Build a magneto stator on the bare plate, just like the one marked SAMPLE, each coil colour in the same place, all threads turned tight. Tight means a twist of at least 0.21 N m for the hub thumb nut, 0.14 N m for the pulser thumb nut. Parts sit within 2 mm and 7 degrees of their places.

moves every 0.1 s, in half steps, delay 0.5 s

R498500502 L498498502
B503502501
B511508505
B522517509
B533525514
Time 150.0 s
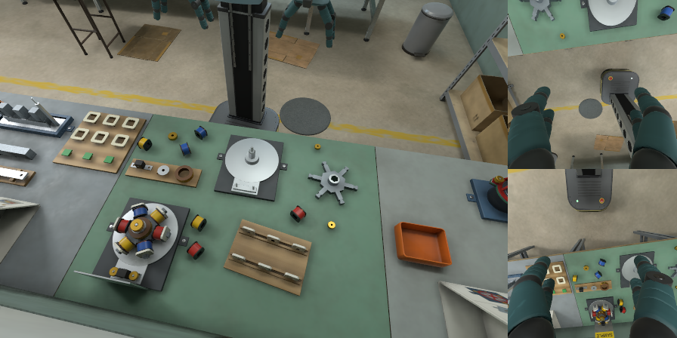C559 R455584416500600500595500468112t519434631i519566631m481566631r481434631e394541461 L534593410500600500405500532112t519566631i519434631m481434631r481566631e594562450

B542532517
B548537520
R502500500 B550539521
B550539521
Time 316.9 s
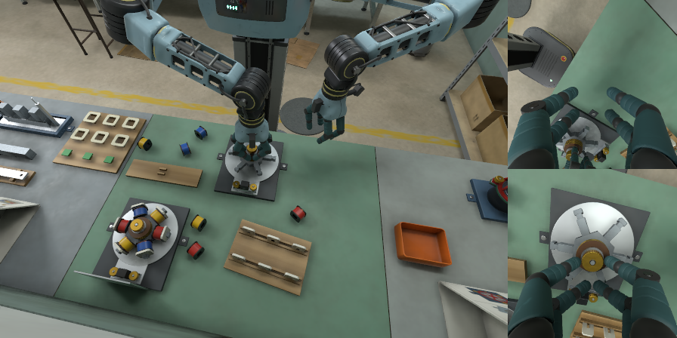C559 R499644352500600500600500503032t518476630i519524631m481509626r481490626e434569388 L547634364500600500541500409038t519527631i519473631m481473631r481527631e615564395

R429438514492540502500m500505501r500495501e426450519
R392450520488562502500t500498500i500502500e398446531
R364468526484576503500r500498500
R353490530483584506500m500501500
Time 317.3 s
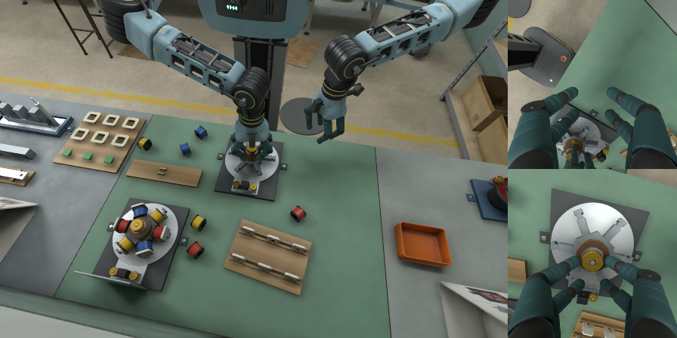C559 R498643352500600500600500502033t518475631i519525631m481520630r481480630e434569388 L547634364500600500541500409038t519527631i519473631m481473631r481527631e615564395

R352508533483588508500m500501500r500499500
R354522534486588511500e413488553
R358532535488586513500
R366542534491582514500
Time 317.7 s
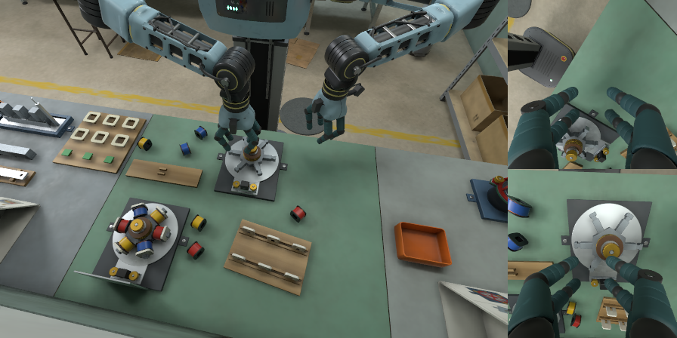C559 R484633354498600493596500474037t518473631i519527631m481526631r481474631e419560392 L547634364500600500541500409038t519527631i519473631m481473631r481527631e615564395

R380552531492574512500
R405556526494558511500
R439554519496536509500
R468542511497520507500
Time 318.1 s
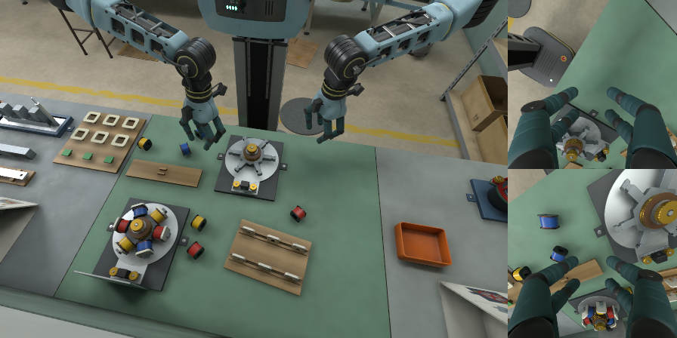C559 R460636359489599487572499431037t519473631i519527631m481527631r481473631e403557401 L547634364500600500541500409038t519527631i519473631m481473631r481527631e615564395

R489524504498508502500
R496510503
hold
hold
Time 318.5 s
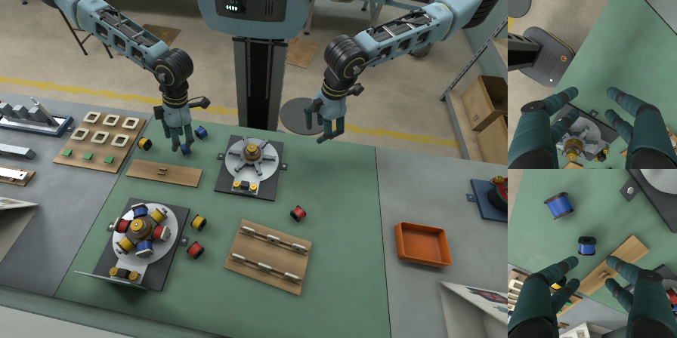C559 R443645363479597489544500410037t519473631i519527631m481527631r481473631e395561407 L546634364500600500541500409038t519527631i519473631m481473631r481527631e615564395

R500512502
R503526504502498500500e510506490
R503536504
R502536502
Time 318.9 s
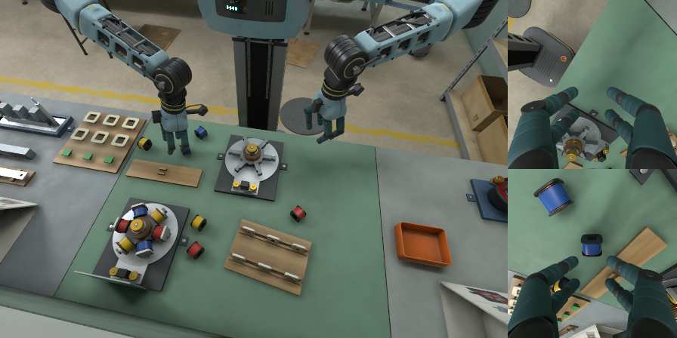C559 R441648364477597490540500409037t519473631i519527631m481527631r481473631e395562407 L547634364500600500541500409038t519527631i519473631m481473631r481527631e615564395

R500528502
R498520502t500506500i500494500m500494500r500505500
R498510502498500500500t500503500i500497500m500497500r500503500
R498506502t500509497i500485496m500485496r500515496
Rt500517494i500474490m500474490r500526490
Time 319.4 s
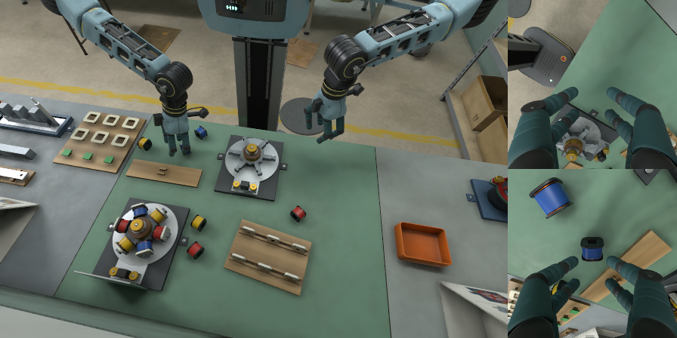C559 R442652364478597490541500409037t519473631i519527631m481527631r481473631e397564405 L547634364500600500541500409038t519527631i519473631m481473631r481527631e615564395

Rt500523491i500466484m500468484r500532485
Rm500478488r500522488
Rt500524491i500465483m500484491r500516492
hold
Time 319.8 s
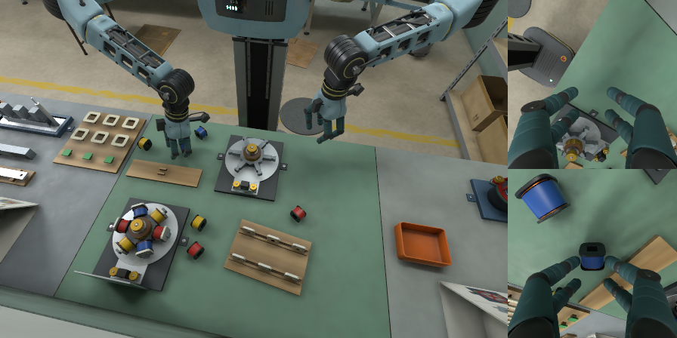C559 R442655364477597490541500409031t519476631i519524631m481523631r481477631e397565405 L547634364500600500541500409038t519527631i519473631m481473631r481527631e615564395

hold
R509478506500510500500
R523456512500526500500
R552442524498554500500
R579442535498582500500e544488466
R599452543498602500500e566494454
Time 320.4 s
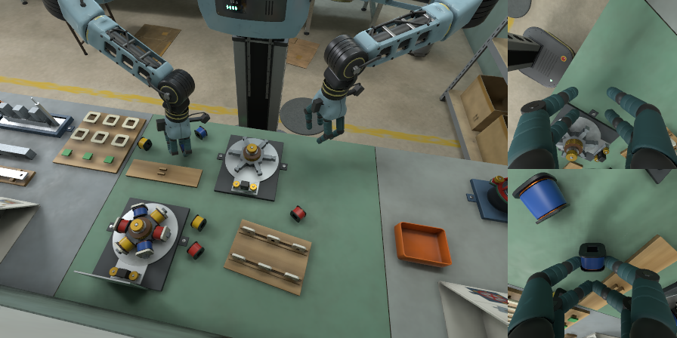C559 R442655364477597490541500409027t518479630i519522631m481506625r481495625e397565405 L547634364500600500541500409038t519527631i519473631m481473631r481527631e615564395

R610462547498612500500e574500452
R614474548498616500500e575504456
R618482549498618500500
R620490549498618500500
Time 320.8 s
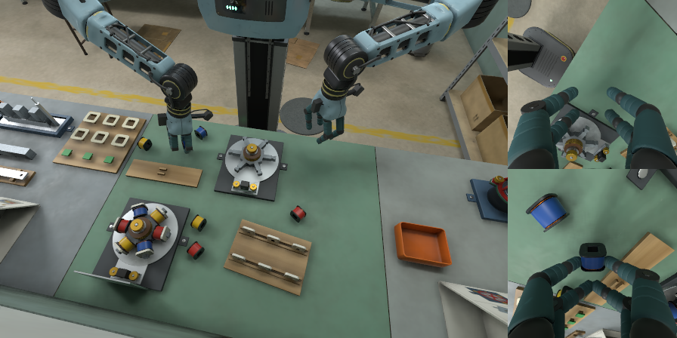C559 R446649366476597494524499403027t518479630i519523631m481506625r481495626e400563402 L546634364500600500541500409038t519527631i519473631m481473631r481527631e615564395

R620500547498616500500
R608514541498604500500
R590528532498588500500
R559542520498558500500e540526488
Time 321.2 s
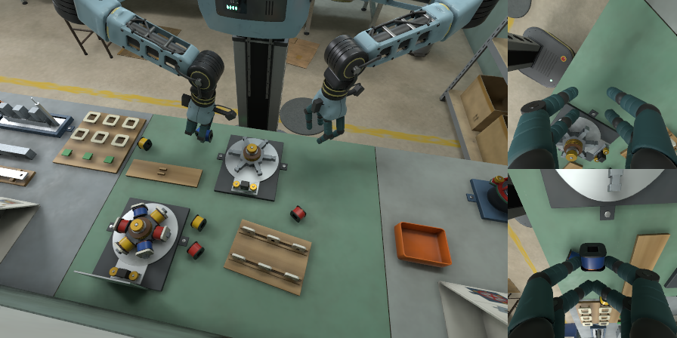C559 R464643373476597508462498407027t518479630i519523631m481506625r481495626e413563395 L547634364500600500541500409038t519527631i519473631m481473631r481527631e615564395

R529546510
R509536506
R501518504500502498500
hold
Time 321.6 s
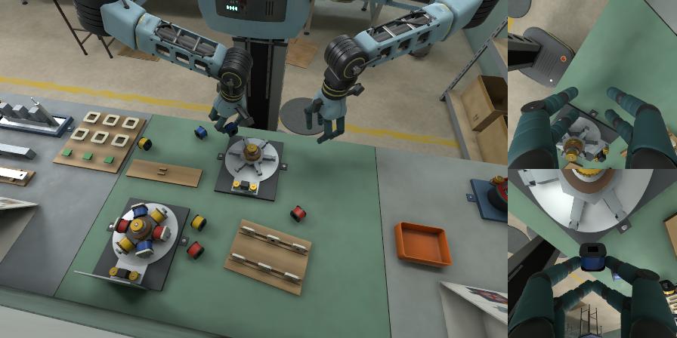C559 R484644381484597520415496448027t518479630i519523631m481506625r481495626e424568390 L547634364500600500541500409038t519527631i519473631m481473631r481527631e615564395

hold
hold
R500500500498502500500
R501500496498504500500
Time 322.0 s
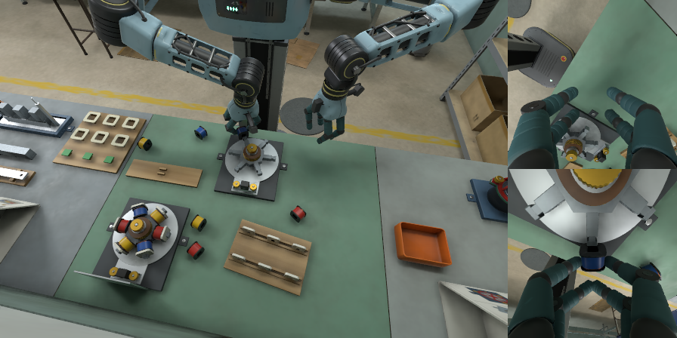C559 R490650383487597522406496465027t518479630i519523631m481506625r481495626e427571389 L547634364500600500541500409038t519527631i519473631m481473631r481527631e615564395

R502500491
R505500487
R508500480
R510500471
R511498465
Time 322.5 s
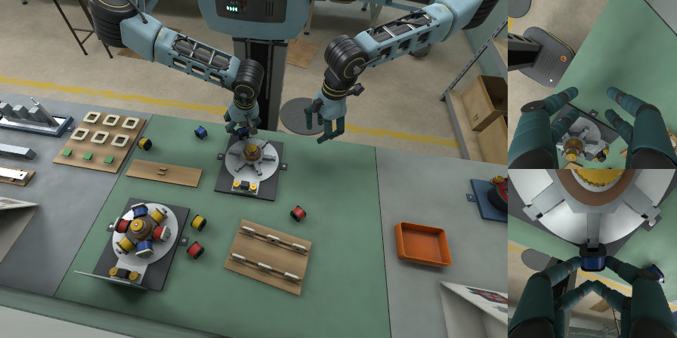C559 R490651382488597522406496466027t518479630i519523631m481506625r481495626e427571389 L547634364500600500541500409038t519527631i519473631m481473631r481527631e615564395

R511500465
R510500469
R507500476
R505500485
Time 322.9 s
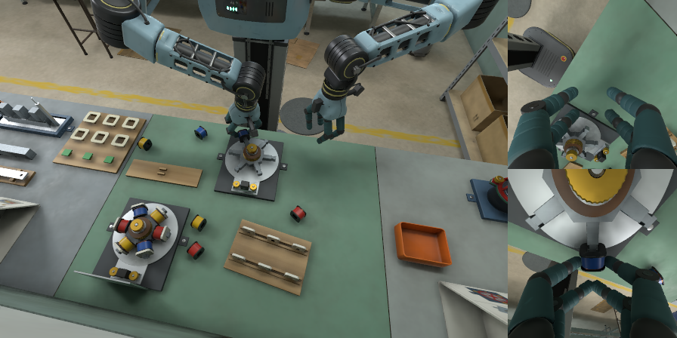C559 R491651380488597522406496467027t518479630i519523631m481506625r481495626e429572389 L547634364500600500541500409038t519527631i519473631m481473631r481527631e615564395

hold
hold
hold
hold
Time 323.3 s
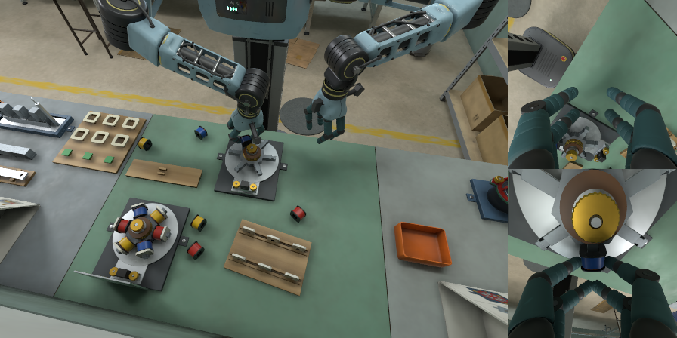C559 R493651374488597522406496467027t518479630i519523631m481506625r481495626e432573388 L547634364500600500541500409038t519527631i519473631m481473631r481527631e615564395

Rt500511497i500480494m500491496r500508496
Rt501500500i500499500m500501500r500501500
Rt500498500i500502500m500502500r500498500
Rt500497500i500503500m500503500r500497500
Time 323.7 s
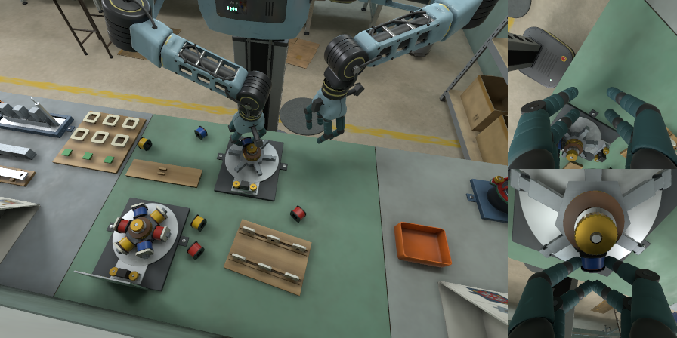C559 R493651373488597522406496467027t518479630i519523631m481506625r481495626e433573388 L547634364500600500541500409038t519527631i519473631m481473631r481527631e615564395

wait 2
Rt500501500i500499500m500507502r500492502
Rt500501500i500498499m500511503r500488503
R493486504500494500500i500498500m500512504r500488504
R483462506500482500500t500500501r500491503
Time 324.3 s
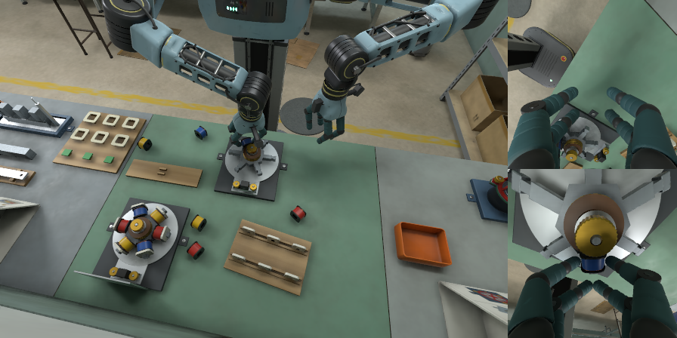C559 R494651372488597522406496467034t518476631i519526631m481509626r481492626e433573388 L547634363500600500541500409038t519527631i519473631m481473631r481527631e615564395

R463446510500454498500t500497500i500502500m500508502r500492502
R436444515502418498500t500496500i500502500m500506501r500494501e451454510
R416456517502388498500r500495501e442454514
R404468518502372500500t500499500e431460520
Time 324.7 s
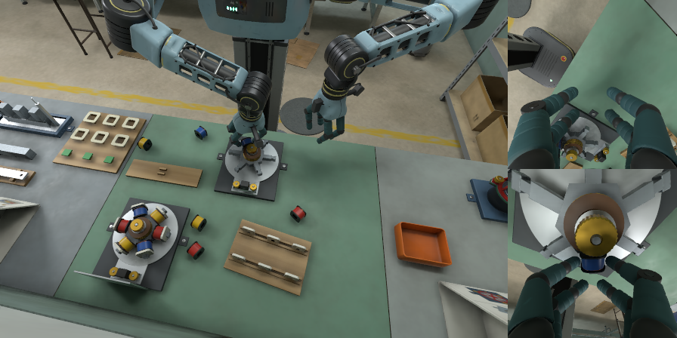C559 R494651372488597522406496467033t518476631i519526631m481516628r481484628e433573388 L547634364500600500541500409038t519527631i519473631m481473631r481527631e615564395

R404480518502366500500e428468525
R404488518504364501500t500501500m500501500e421470533
R407496515504362501500e418472539
R411502514504362501500e414476548
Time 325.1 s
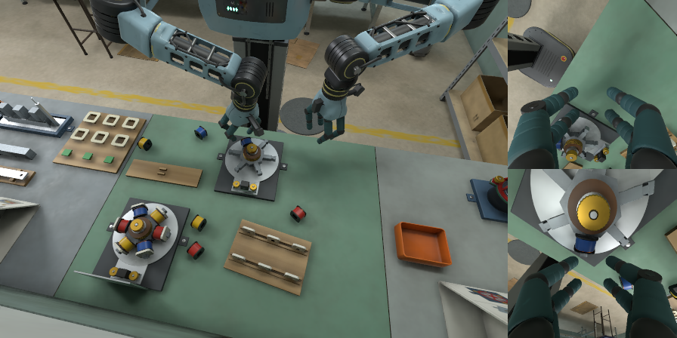C559 R485642374482597516425497434038t518472631i519527631m481525631r481475631e426567390 L547634364500600500541500409038t519527631i519473631m481473631r481527631e615565395

R417510515503366504500e415482552
R424518516503374504500e421488555
R440528514503394504500
R458538513502424502500
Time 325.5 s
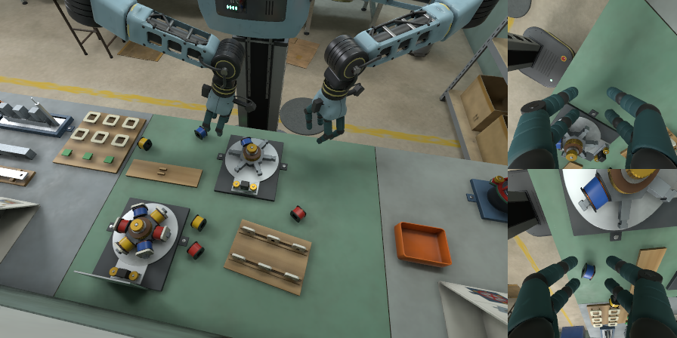C559 R469640376476597500492498400038t518473631i519527631m481526631r481473631e413561395 L547634364500600500541500409038t519527631i519473631m481473631r481527631e615564395

R475536509500456502500
R489524504
R496512503
R500502502500498500500
